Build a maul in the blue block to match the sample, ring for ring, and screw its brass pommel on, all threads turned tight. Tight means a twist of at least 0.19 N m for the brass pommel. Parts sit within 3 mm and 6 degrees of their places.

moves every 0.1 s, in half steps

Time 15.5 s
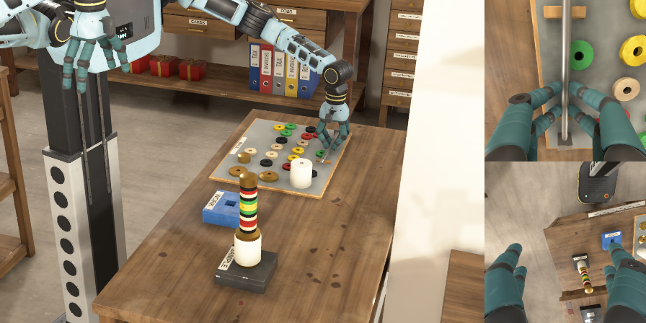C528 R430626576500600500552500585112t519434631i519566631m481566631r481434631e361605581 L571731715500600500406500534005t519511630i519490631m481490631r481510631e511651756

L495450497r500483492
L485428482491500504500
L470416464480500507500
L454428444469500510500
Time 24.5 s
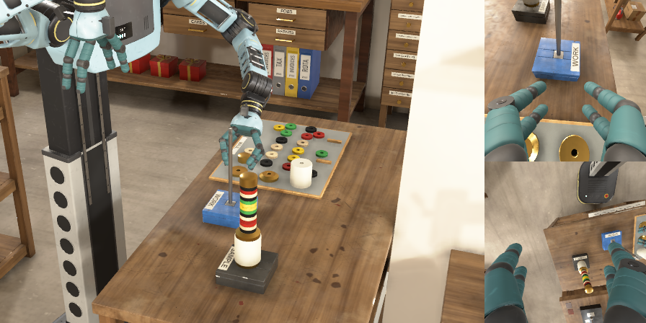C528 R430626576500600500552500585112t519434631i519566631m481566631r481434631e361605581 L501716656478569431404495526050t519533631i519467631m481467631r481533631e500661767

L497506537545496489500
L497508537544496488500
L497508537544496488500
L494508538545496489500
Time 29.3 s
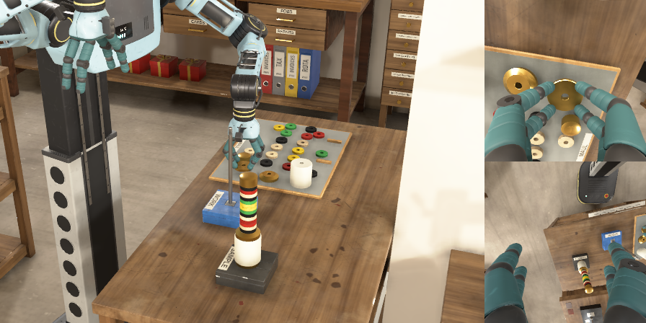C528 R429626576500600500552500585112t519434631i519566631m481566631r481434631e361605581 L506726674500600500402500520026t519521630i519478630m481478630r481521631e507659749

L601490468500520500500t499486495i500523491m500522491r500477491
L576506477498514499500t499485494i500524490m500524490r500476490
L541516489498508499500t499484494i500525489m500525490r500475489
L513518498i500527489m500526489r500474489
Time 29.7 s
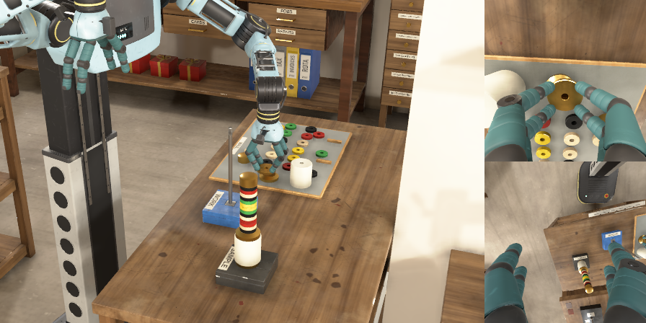C528 R430626576500600500552500585112t519434631i519566631m481566631r481434631e361605581 L521726669500600501404499529026t519520630i519478631m481478630r481521631e509657743

L503514502t499483493i500528487m500527488r500472487
Lt499482493i500529487m500528488r500471487
Lt499481492i500530486m500529486r500470486
Lt499480492i500531485m500530486r500469485
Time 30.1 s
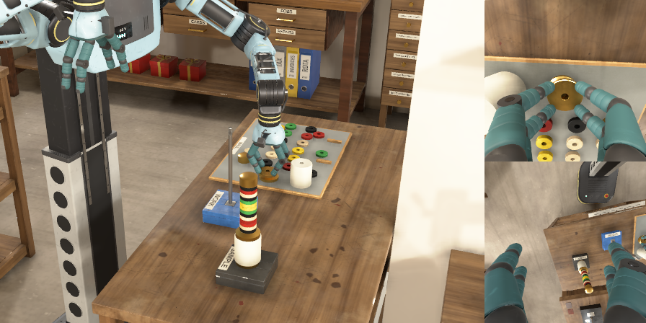C528 R429626576500600500552500585112t519434631i519566631m481566631r481434631e361605581 L521727669500600500404500530026t519520630i519478631m481478630r481521631e508657742

Lt499480491i500532484m500532485r500468484
Lt499479491i500533483m500533484r500467483
hold
L499500502500498500500t499488495i500523490m500522491r500478490
L499500502500496500500t499505500i500500499m500500499r500500499
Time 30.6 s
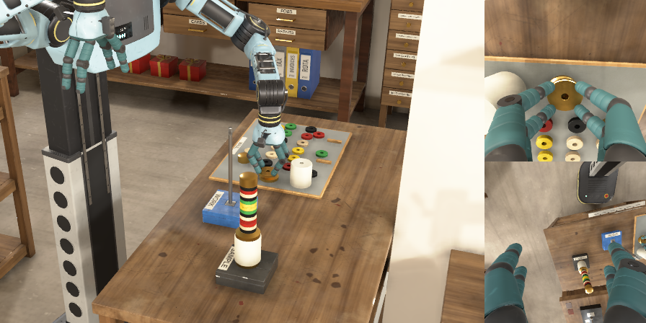C528 R429626576500600500552500585112t519434631i519566631m481566631r481434631e361605581 L521727668500600500404500529026t519521630i519478631m481478630r481521631e508657742

L499500502500494500500t499518501i500484501m500484501r500517501
L498498503500494500500t499521501i500480501m500480501r500520501
L498498503500494500500t500515501i500481501m500480501r500520501
L500496504497494501500i500491500m500491500r500509500
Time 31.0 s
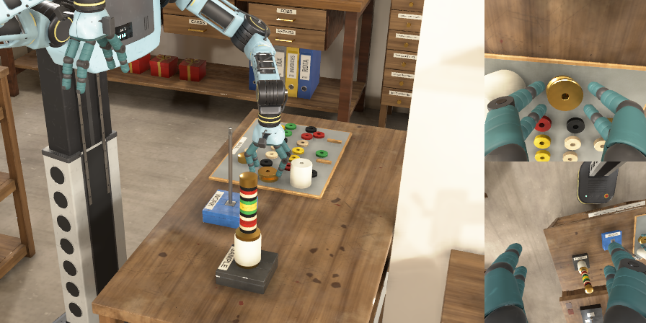C528 R430626576500600500552500585112t519434631i519566631m481566631r481434631e361605581 L521727668500600500403500526061t518540631i519462631m481462631r481538632e508658742

L501486503495496501500t500501500r500502500
L501476503489498503500
L500478504478500506500m500501500
L500486504467502509500
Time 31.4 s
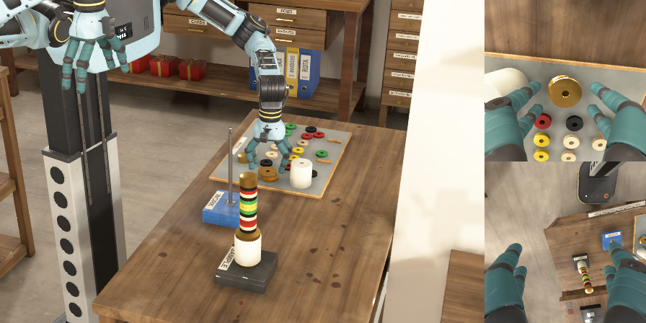C528 R429626576500600500552500585112t519434631i519566631m481566631r481434631e361605581 L521724668498600494403500524065t518541631i519460631m481459631r481541632e508657746

L500494507462502510500e494496563
L501496505457502510500
L501498505456502512500
L500498504454502513500
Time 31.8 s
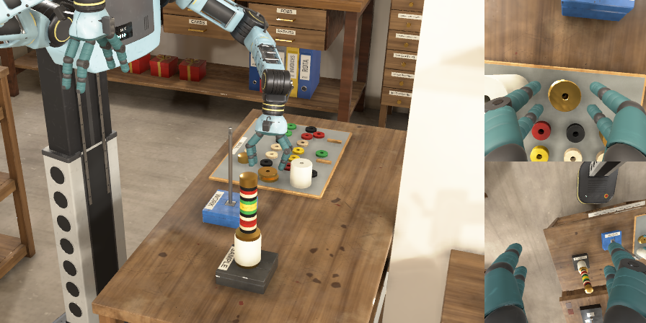C528 R430626576500600500552500585112t519434631i519566631m481566631r481434631e361605581 L521724668491595470403499526065t518541631i519460631m481460631r481541632e507657757

L500498504454502513500
L500498504455502511500
L500498504455502511500
L500500504455502511500
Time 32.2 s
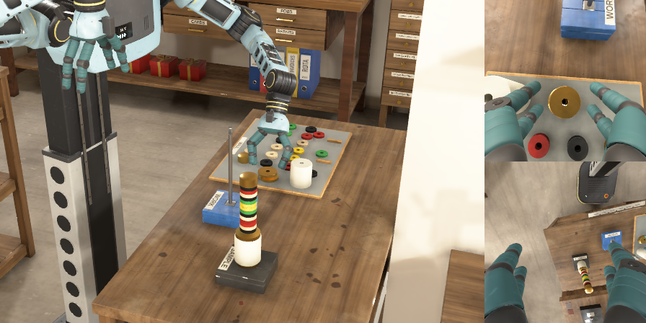C528 R430626576500600500552500585112t519434631i519566631m481566631r481434631e361605581 L521723668484583446404499528065t518541631i519460631m481460631r481541632e503658766

L501500505455502511500
L501500503455502511500
L501500503456500512500
L501504503457500510500
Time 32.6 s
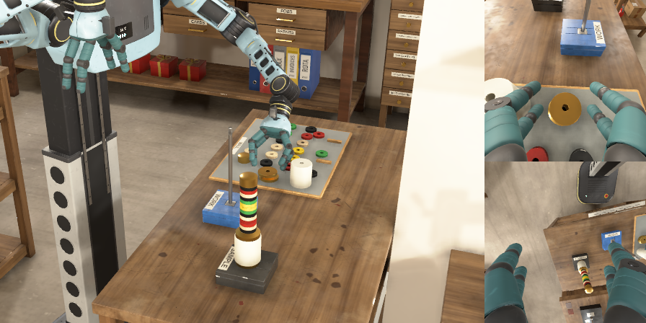C528 R430626576500600500552500585112t519434631i519566631m481566631r481434631e361605581 L521723668477564427404499529065t518541631i519460631m481460631r481541632e498662771

L499518502467500509500
L498530503478500506500
L496526502489500503500
L497514501
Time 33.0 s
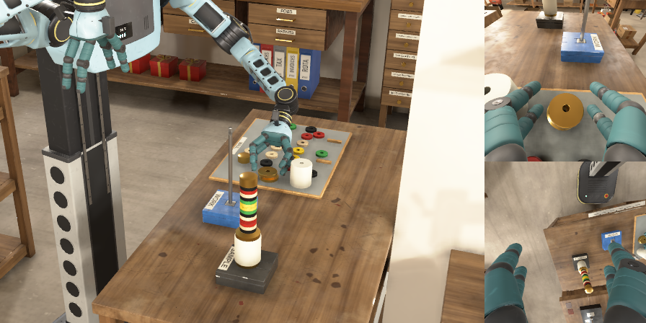C528 R430626576500600500552500585112t519434631i519566631m481566631r481434631e361605581 L521726668474550418405499530065t518541631i519460631m481460631r481541632e493667769

hold
hold
hold
L497498501t500488500i500511500m500512500r500489500
L496498500
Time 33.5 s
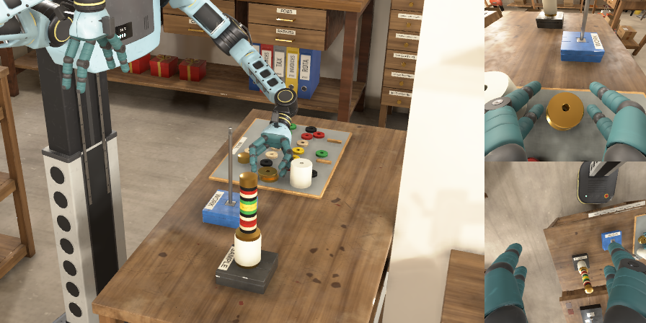C528 R430626576500600500552500585112t519434631i519566631m481566631r481434631e361605581 L521727667474550417404500530064t518540631i519460631m481460631r481540632e492668769

Lt500488500i500512500m500512500r500489500
L497500501t500495500i500505500m500501500r500500499
Lt500499499i500501499m500502499r500498499
Lt500497499i500505498m500508498r500492498
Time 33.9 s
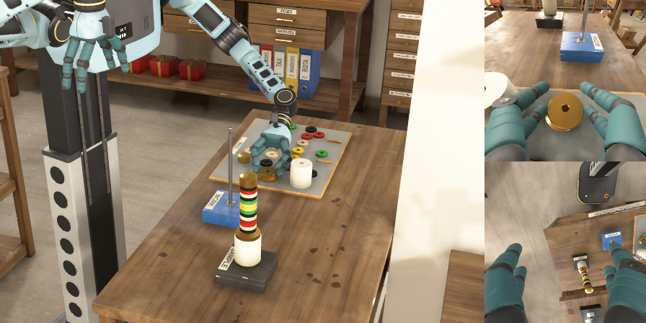C528 R430626576500600500552500585112t519434631i519566631m481566631r481434631e361605581 L520727667474550417404500530040t518527631i519471631m481467632r481534631e492668769

Lt500493498i500512497m500516497r500484497
L499496502t500488497i500519495m500522495r500477495
L497480501r500478495
L497458498i500509498
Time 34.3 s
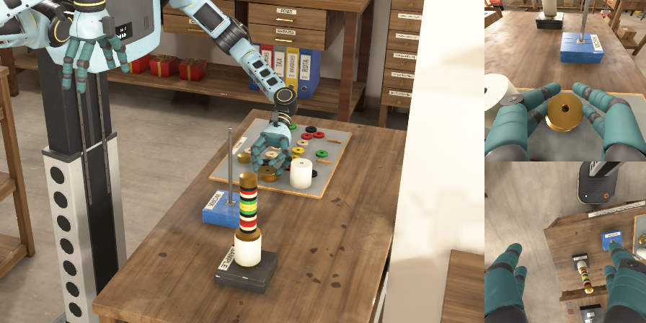C528 R430626576500600500552500585112t519434631i519566631m481566631r481434631e361605581 L520725667474550417404500530012t518516628i519488627m481469631r481532631e493668769

L491428488498502499500t500509503i500487504m500506500r500493500e520470521
L485406478m500507500r500492500
L476394465500504500500m500509500r500490500
L471390458500504500500i500494501m500511499r500489499
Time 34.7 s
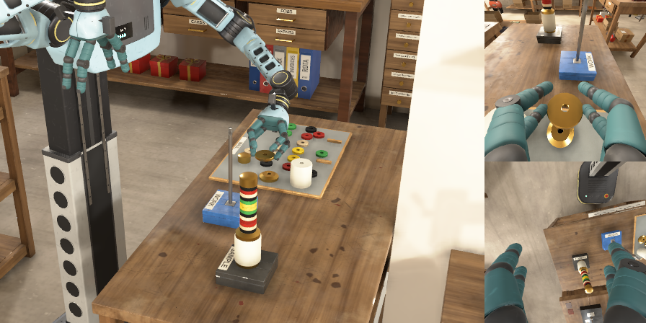C528 R430626576500600500552500585112t519434631i519566631m481566631r481434631e361605581 L517709663474551418405500531034t518525631i519475631m481467632r481532632e496662773

L468388452499506502500m500512498r500488498
L466388451m500513498r500487498
L468388452497506501500m500515498r500485498
L467390453m500516497r500484497
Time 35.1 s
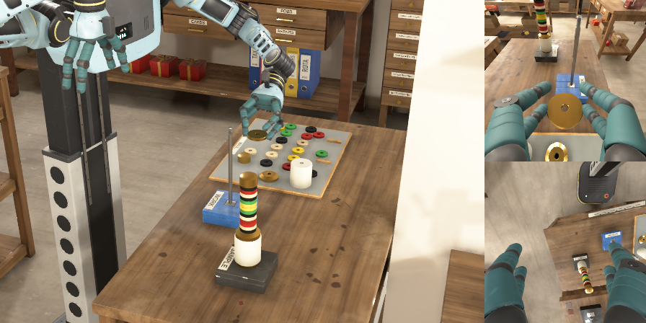C528 R430626576500600500552500585112t519434631i519566631m481566631r481434631e361605581 L512690654471550419406500533036t518526631i519474631m481468632r481532632e501657771

L465390452498506499500m500517497r500483497
L466394451m500518496r500482496
L463408444500504500500m500519496e532482449
L463426440499504502500m500520495r500480495e528488443
